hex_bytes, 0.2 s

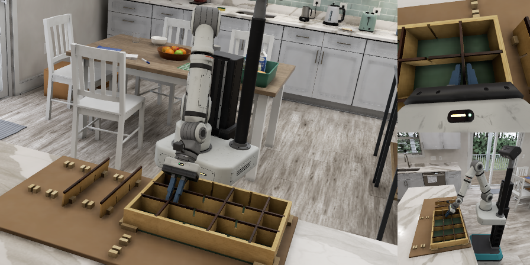R 0 768 1335, -21 76 -61, -94 0 33, 14. Base. Camera 835, 4 38 93, 99 -11 0

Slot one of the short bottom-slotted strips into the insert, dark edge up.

800800800800800800D08800800800
